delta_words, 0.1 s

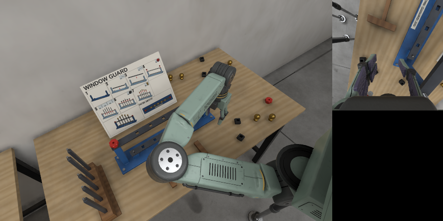R 146 717 499, -1 100 0, -78 -1 63, 56. Base. Camera 874, -8 80 60, 100 9 0

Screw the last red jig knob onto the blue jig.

R right 48 down 11 away 26 ccw 6 tipright 1 B500500500
